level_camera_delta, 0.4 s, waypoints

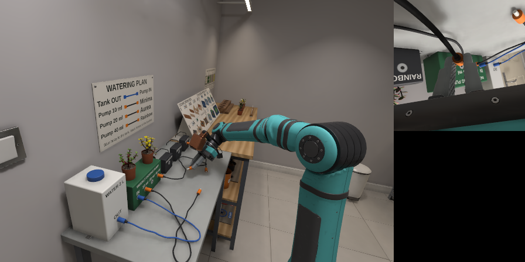R 12 497 839, -62 64 -45, 59 -1 -81, 13. Camera 1420, 2 35 94, 100 -6 0

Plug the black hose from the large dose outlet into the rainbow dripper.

R469504526501554500487
